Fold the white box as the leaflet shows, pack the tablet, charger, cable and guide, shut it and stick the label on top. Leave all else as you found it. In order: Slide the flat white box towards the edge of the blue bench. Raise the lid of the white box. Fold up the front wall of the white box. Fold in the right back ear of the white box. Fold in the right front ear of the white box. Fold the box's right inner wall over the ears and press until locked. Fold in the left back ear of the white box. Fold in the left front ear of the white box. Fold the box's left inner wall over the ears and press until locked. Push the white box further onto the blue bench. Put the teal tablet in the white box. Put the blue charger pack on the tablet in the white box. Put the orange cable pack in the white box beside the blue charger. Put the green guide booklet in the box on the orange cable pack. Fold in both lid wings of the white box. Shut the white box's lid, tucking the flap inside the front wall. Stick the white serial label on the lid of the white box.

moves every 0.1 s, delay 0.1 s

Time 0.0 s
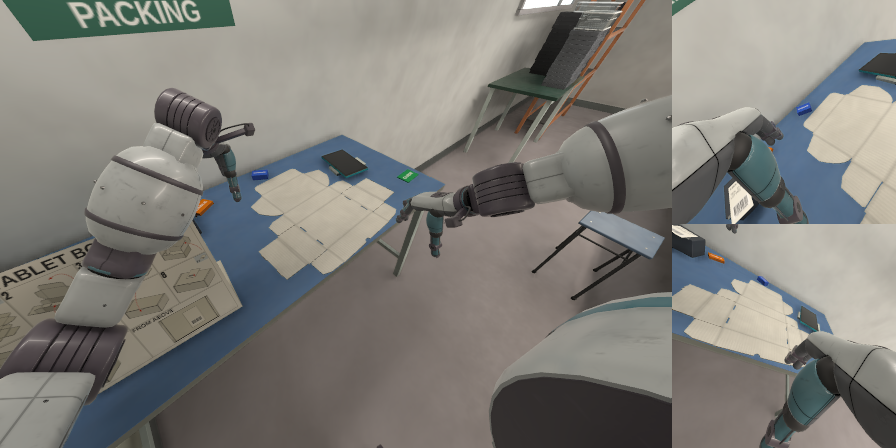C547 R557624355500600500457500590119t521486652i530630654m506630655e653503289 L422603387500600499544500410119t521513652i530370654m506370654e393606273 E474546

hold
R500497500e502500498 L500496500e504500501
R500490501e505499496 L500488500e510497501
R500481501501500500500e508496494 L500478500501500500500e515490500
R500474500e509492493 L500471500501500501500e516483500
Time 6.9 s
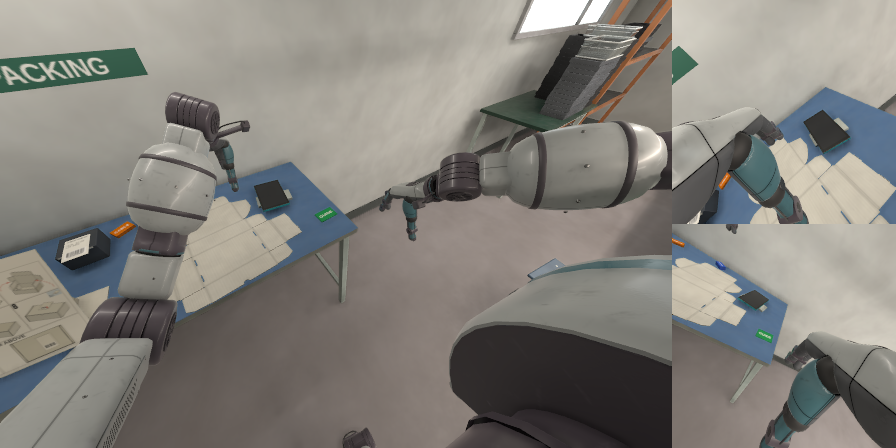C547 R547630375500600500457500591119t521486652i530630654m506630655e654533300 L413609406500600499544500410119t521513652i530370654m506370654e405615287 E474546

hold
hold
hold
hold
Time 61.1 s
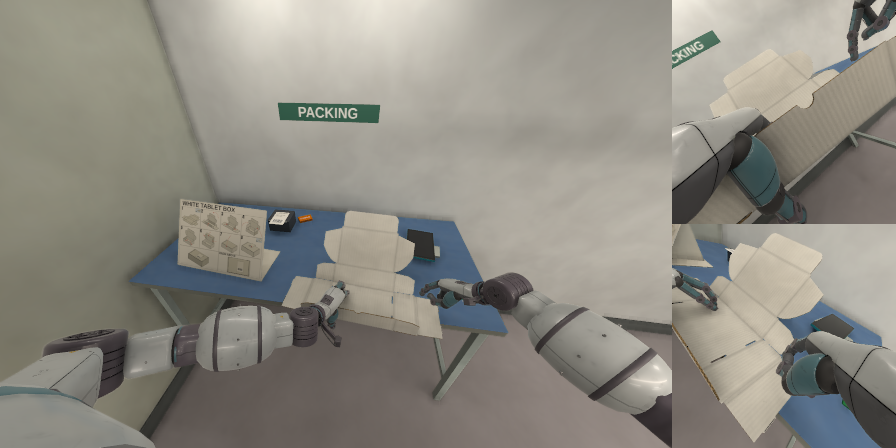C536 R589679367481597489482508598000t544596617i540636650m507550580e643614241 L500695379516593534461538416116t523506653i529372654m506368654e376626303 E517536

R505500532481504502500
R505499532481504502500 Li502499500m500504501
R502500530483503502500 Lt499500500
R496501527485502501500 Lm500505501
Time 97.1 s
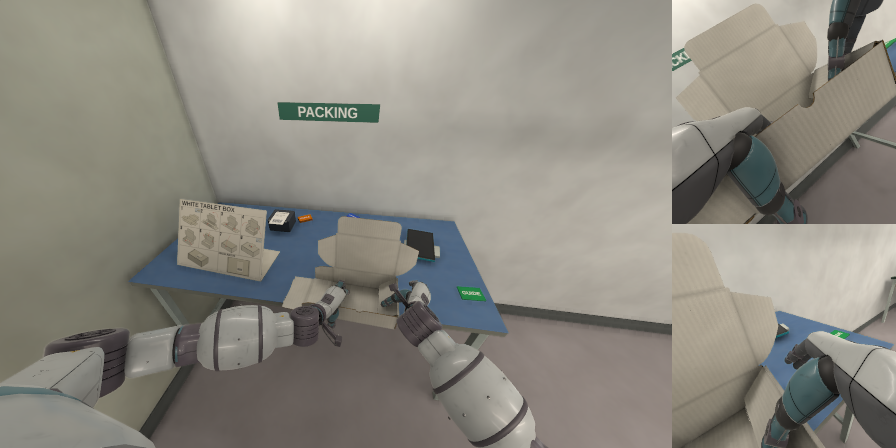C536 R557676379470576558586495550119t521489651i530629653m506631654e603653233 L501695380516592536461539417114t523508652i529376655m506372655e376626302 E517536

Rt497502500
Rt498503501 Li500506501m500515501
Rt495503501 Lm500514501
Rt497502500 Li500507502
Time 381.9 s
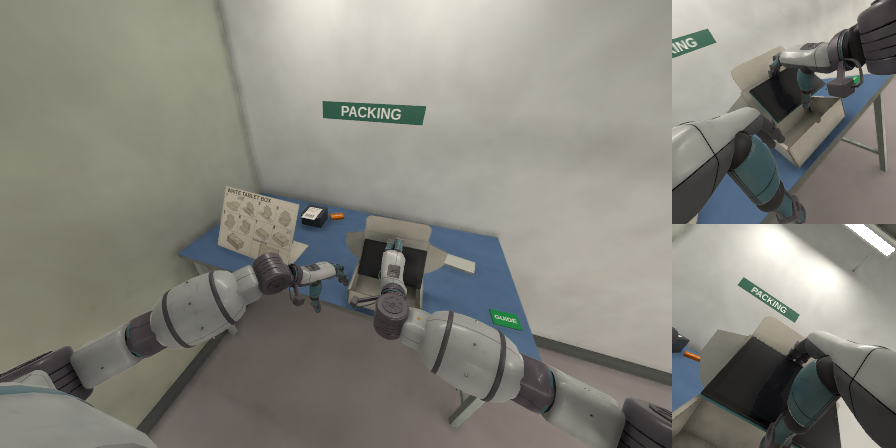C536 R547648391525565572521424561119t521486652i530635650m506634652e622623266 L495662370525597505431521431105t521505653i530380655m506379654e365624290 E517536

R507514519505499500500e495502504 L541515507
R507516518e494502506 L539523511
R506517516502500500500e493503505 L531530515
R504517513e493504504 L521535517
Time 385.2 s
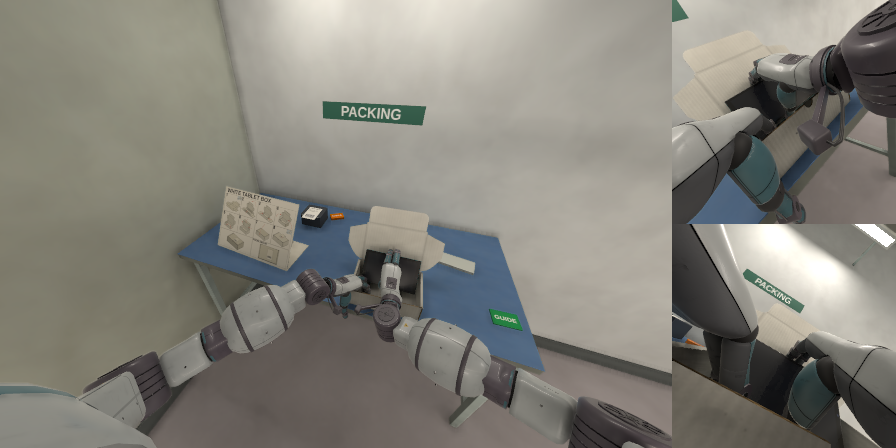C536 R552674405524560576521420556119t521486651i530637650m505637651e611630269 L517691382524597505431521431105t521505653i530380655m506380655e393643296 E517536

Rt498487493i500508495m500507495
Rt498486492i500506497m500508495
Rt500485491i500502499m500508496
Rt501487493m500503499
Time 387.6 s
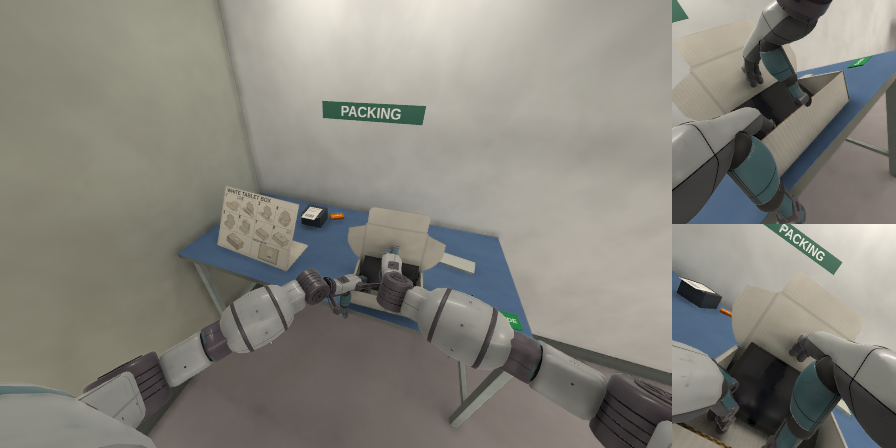C536 R548669397512592537528461588119t522473645i530648640m506646642e619618274 L517690382525597505431521431105t521505653i530380655m506379654e393643296 E517536

R498490496481500506500t498491494i500505497
R498493496483500505500t499490494 L502500499499499501500
R499497497487500504500t499497499i501500501 L503498497498497502500
R500503497492500502500t501500500i501498502 L504497495498495503500
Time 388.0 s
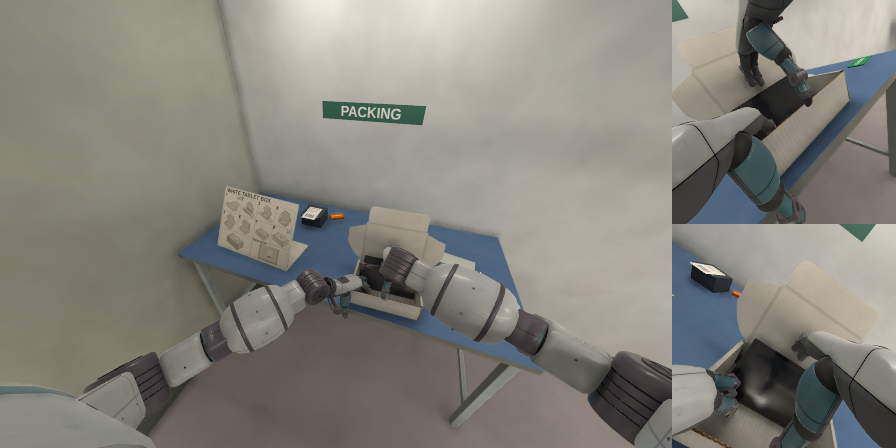C536 R547666394504599512530487594119t521468641i530656635m506648642e620611279 L517690382524597505431521430105t521505653i530380655m506379654e393643296 E517536

R500507496t501501501i500497503 L505495493497493504500
R499509496i500497502 L506495492496492505500
R499509496i500497502 L505494492496491505500
R499508496i500498502 L505496492496491505500
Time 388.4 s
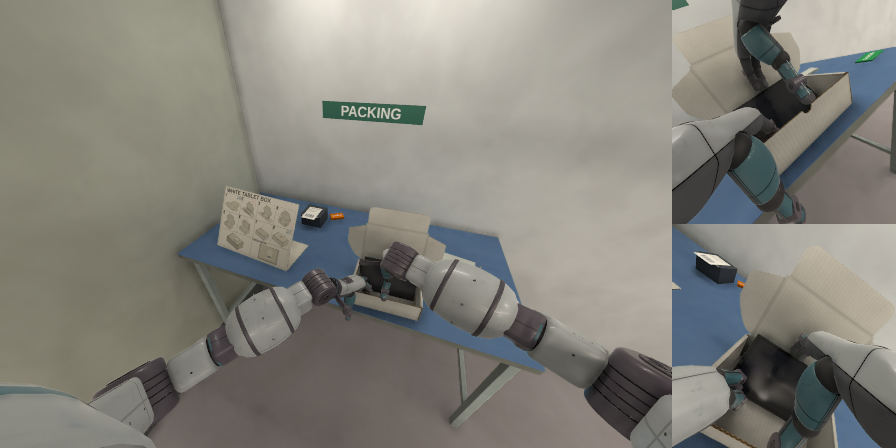C536 R546668391502600505530494595119t521466640i530653638m506648642e619611280 L519688379519598503438514423105t521505653i530380655m506379654e398646294 E517536

R499508496t500501500i500498501 L504497492496491505500
R499508496i500498501 L504497493496491506500
R499509496t500501500i500498502m500499501 L504497493495492506500
R500504494i500498502 L504497493495493505500
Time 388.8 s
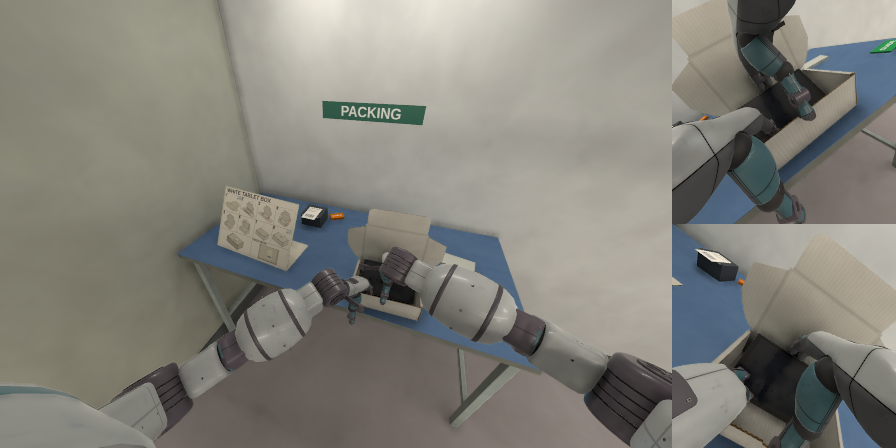C536 R546671390502600506530494595119t522468641i530650639m506650642e619613279 L520687375511599499448505415105t521505653i530380655m506379654e404650293 E517536

R501495491e506495497 L503498494496493504500
R506485487m500498501e513491494 L502498494497495504500
R513474483501500500500e520488488 L501497495498497503500
R524477476502500500500e528489478 L500499494499498501500
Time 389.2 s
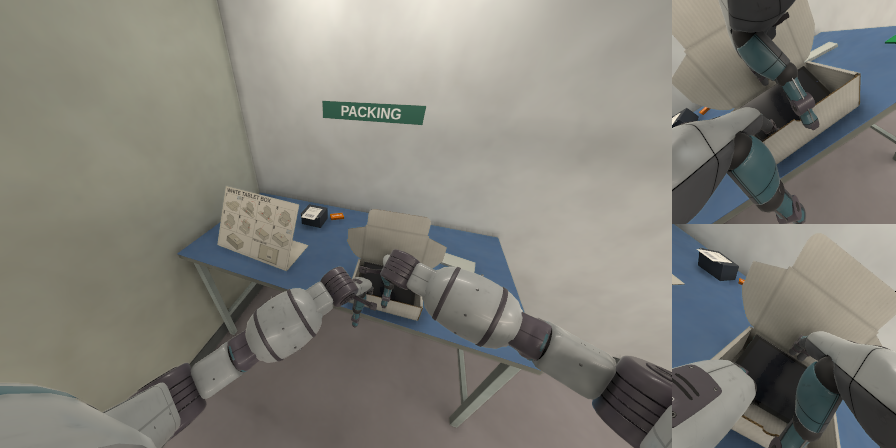C536 R547668386502600506531494595119t521468641i530648641m506648643e622612276 L521686372505600494457497410104t521505653i530380655m506380654e410652293 E517536

R535481473503500499500e533488469 L500499495500498500500
R542488472504500499500m500500499e535489462 L500499496
R544490473505500499500e534488458 L500499497
R539493475504500499500e530488461 L500501497499500501500
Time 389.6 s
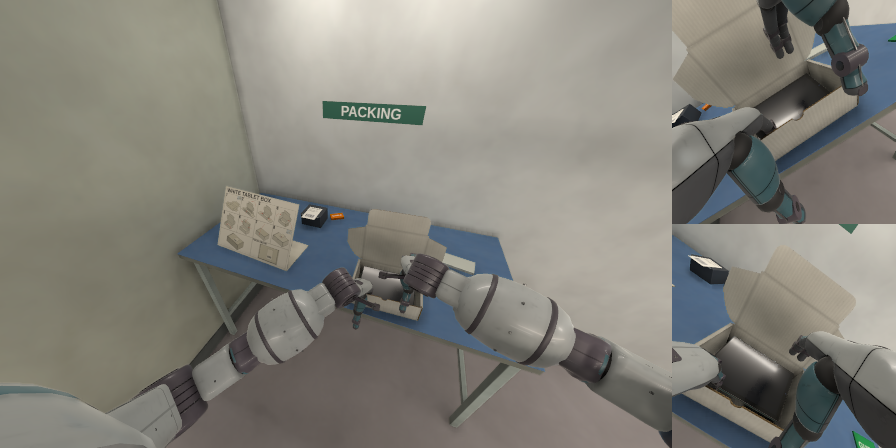C536 R560660375503599511530488595119t521468641i530648641m506648643e635607264 L521685370505600493460495409104t521505653i530380655m506381655e410652293 E517536

R532493480503500499500 L499500498m500497500
R521497487502500499500 L499501497m500498500
R510499494 Lm500499500
R503499498 L499498498m500501500
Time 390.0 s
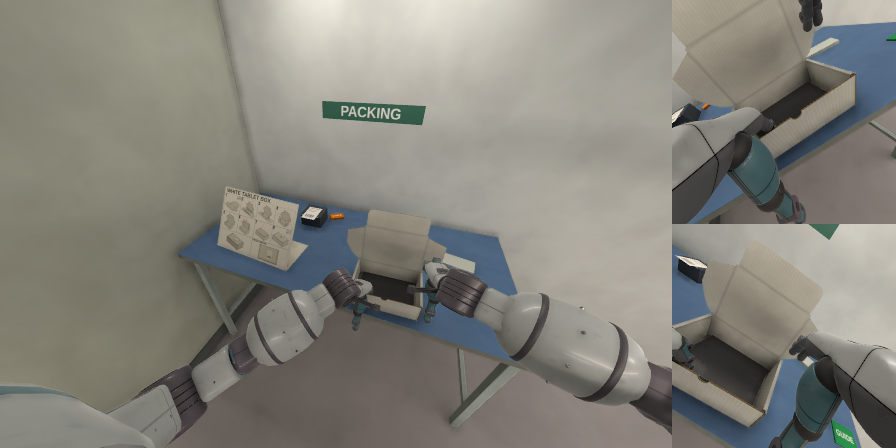C536 R574657367505598517530482594119t521468641i530648641m506648642e645603249 L521685369504600492460494409105t521505653i530380655m506378655e410652292 E517536

L499494499
L499486499502501500500
L498476499504502500500
L495466500506503500500
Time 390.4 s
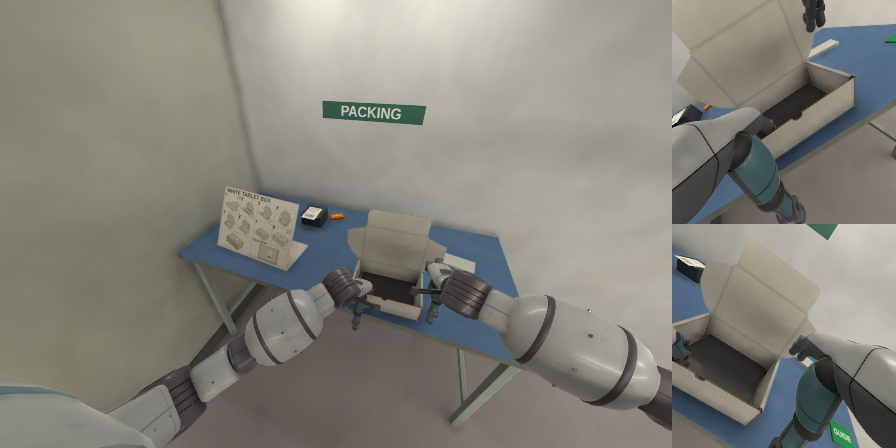C536 R575657366505598517530483594119t521468641i530648641m506648642e646602248 L520682368504600493459495409105t521505653i530380655m506379654e409652292 E517536

L491459501508504500500
L482460503509504500500e476485507
L471466505508503499500
L460474507507503499500
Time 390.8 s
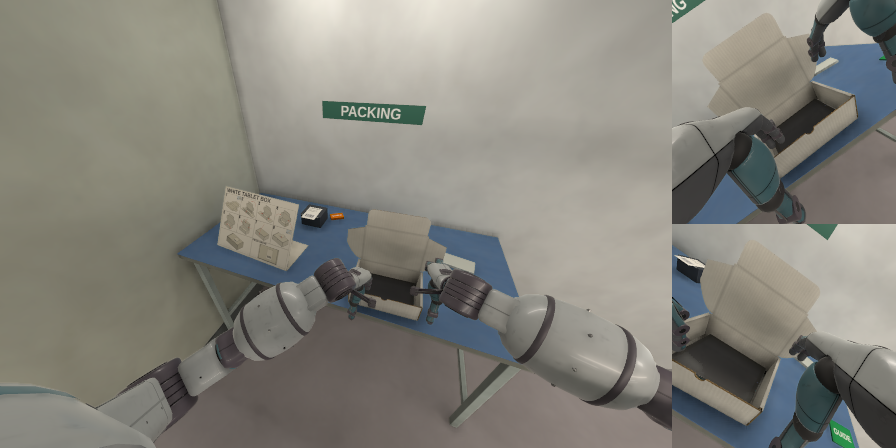C536 R575657366505598517530483594119t521468641i530648641m506648642e646602248 L516666369504600505454506411105t521505653i530380655m506379655e403648295 E517536

L454482507505503498500
L456486507504502497500
R500500500 L465489505503501498500
L478494503502500499500
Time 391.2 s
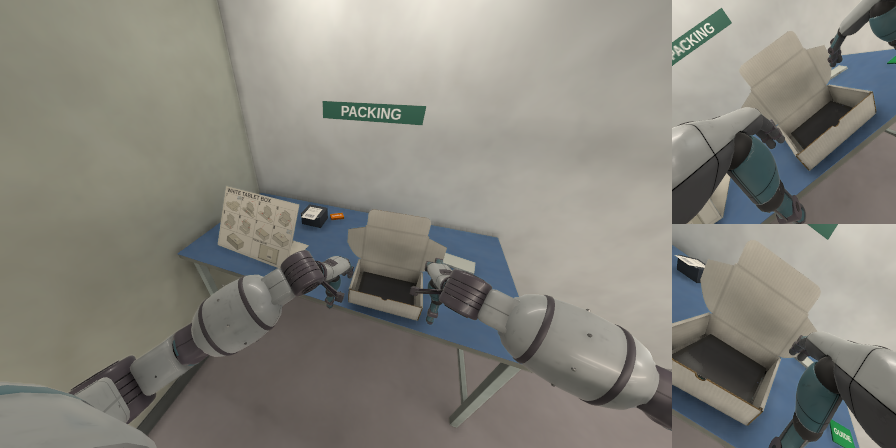C536 R575657366505598517530483594119t521468641i530648641m506648642e646602248 L499657373508599513451515414105t521505653i530380655m506379655e384640291 E517536

L491497502
L499500501500500500500
hold
hold
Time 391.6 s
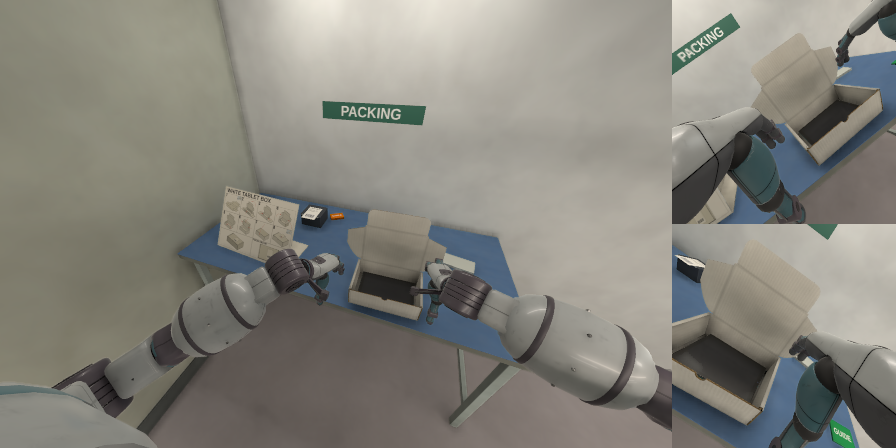C536 R575657366505598517530483594119t521468641i530648641m506648642e646602249 L493655374509598515451517414105t521505653i530380655m506379655e378637289 E517536

hold
L499500500
R499500501 L499500499
hold
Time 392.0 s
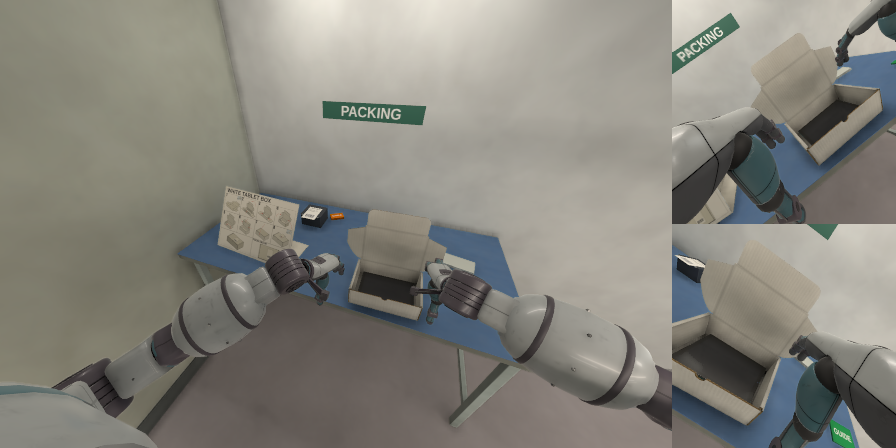C536 R575657366505598517530483594119t521468641i530648641m506648642e646602249 L493655374509599515451517414105t521505653i530380655m506379655e378637289 E517536

hold
hold
R508501497499499500500t501504502i500496503m500498502 L500493500t500496500i500503500m500503500
R517502494498497500500t501507504i500492505m500494505 L500483500499501501500t500493500i500507500m500507500
R530503489498494500500t500510506i500490507m500491507 L501468500t500490500i500509500m500510500
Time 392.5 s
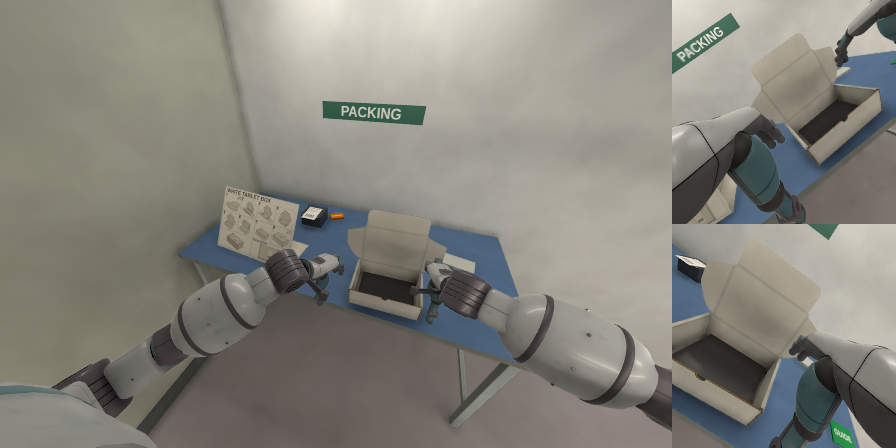C536 R576657366505599516530483594119t521469641i530648642m506648643e646602248 L493654373509599515451517414103t521504653i530381655m506380654e378636289 E517536

R540506485497492501500t500509506i500489507m500490507e522477468 L503457500498501501500t500490500i500510500m500511500
R547507483496491501500i500489507m500489507e523472465 L503450500498502501500t500489500i500510500m500511500e505483531
R550507483495491501500t500503502i500489506m500489505e521472464 L502448500497502502500t500499500i499500500m500501500
R550507482495490501500t500504502i500489504m500489503e517473465 L501447500497502502500t500492500i500505500m500502500
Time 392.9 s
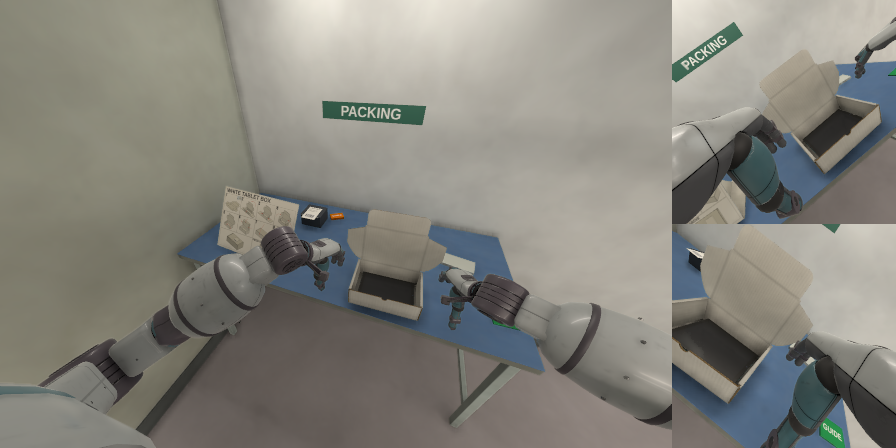C536 R591659360504599512519488597119t521479648i530635651m506636651e654593236 L493637373508599513449515415078t521491653i530393655m506393655e379631299 E517536

R549507482495490502500t500506503i500488502m500489501 L502447500497502502500t500501500i500502500m500502500
R547507483495491502500t500509504i500492500m500494501 L503450503498502502500t500497500i500504500m500505500
R543507485496492501500t500510503i500498499m500495500 L505455508498502502500t500497500i500502500m500501500
R531504490497495500500t500511502i500501499m500496500 L510467520497502501500t501483499i500510499m500504499
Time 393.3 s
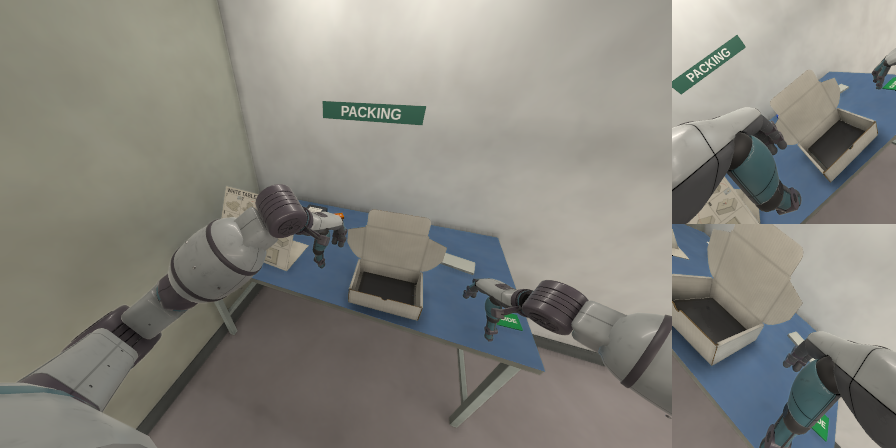C536 R612663352501600505505495600114t521486652i530619656m506623654e660583222 L494615374505599509447511416072t521488653i530396655m506396655e385623313 E517536

R519503494498497500500t500507501i500499500 L514480532497502501500t500500499i500501500m500502500
R508502498t500504500m500498500 L517492543497502502500t500499500i500501500
Rt500505501i500496501m500497500 L518497549498502502500t499506500i500497500
Rt500499500i500500499m500499500 L520500550498502501500
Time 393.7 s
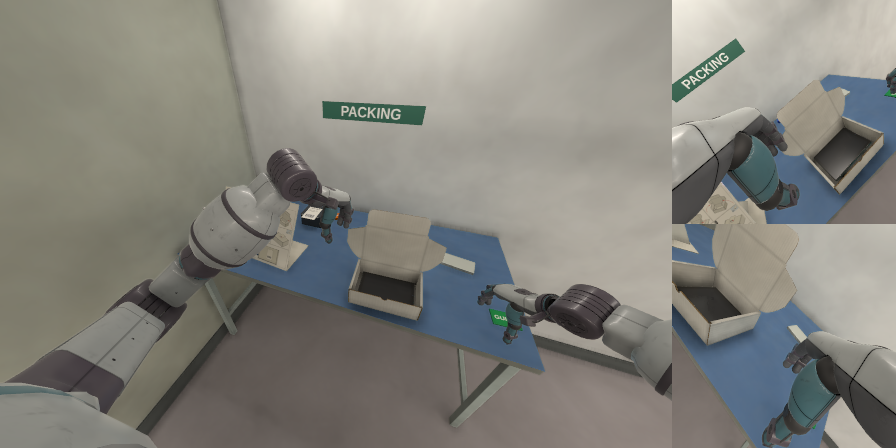C536 R622664348500600502499498600102t521496654i530618655m506619654e662579217 L499605386503600505444506417063t522483653i530400655m506399654e396617326 E517536

Rt500501500i500500499m500499500 L520500549499501501500t500502500
R500500499t500508500i500496500m500497500 L519500548499501501500
Rt500500499i500501500m500501500 L518500545499502501500
R500500500 L514501535
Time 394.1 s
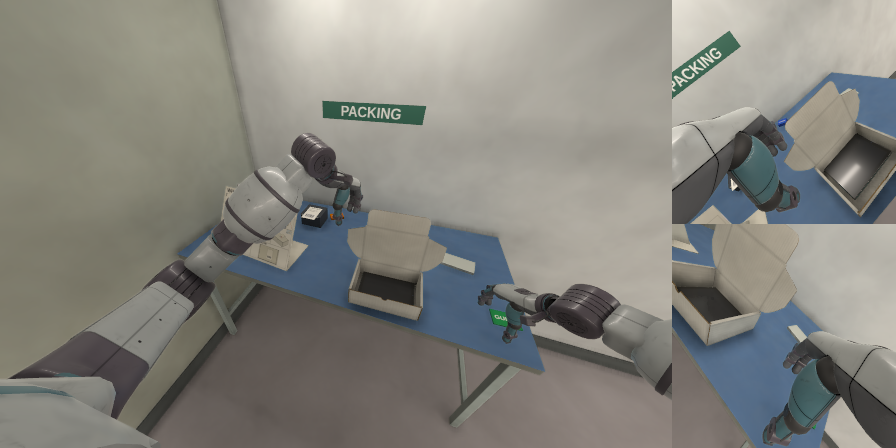C536 R622664348501600502499498600096t521500654i530616654m506617654e662579217 L508605406501600500442501419065t521485653i530399654m506399655e410611335 E517536

L509501524
L504501512501500500500
hold
hold
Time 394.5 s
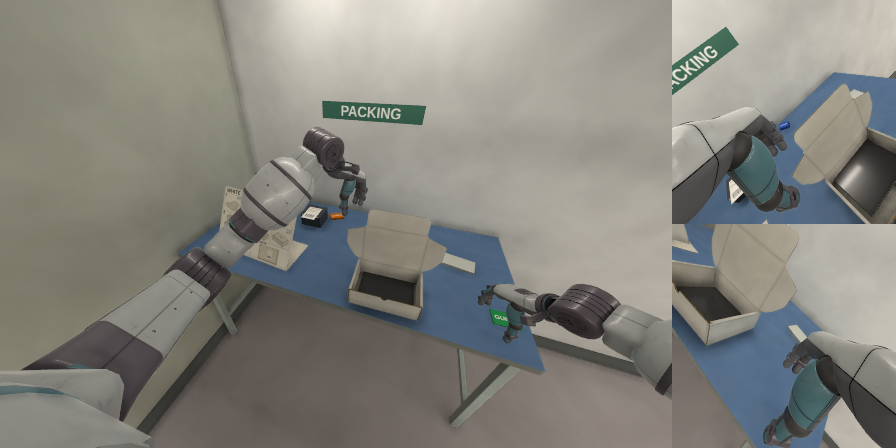C536 R621664348500600502499498600099t521498653i530618654m506618654e662579217 L512605417500600499440499420065t521485653i530399654m506399655e417608339 E517536

hold
hold
hold
hold
R501501500
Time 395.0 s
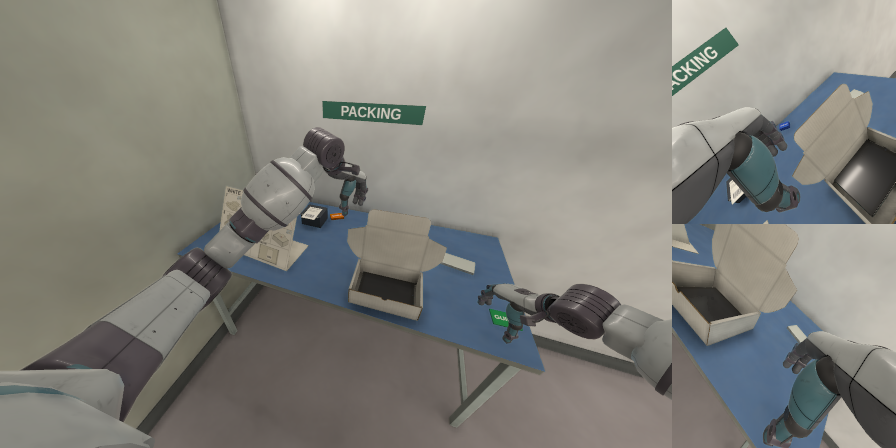C536 R622664348500600502499498600100t521498653i530618654m506618654e662579217 L512605417500600500440500420065t521485653i530399654m506399655e417608339 E517536

L500500500
hold
hold
Le494494502
L501500500e484482505
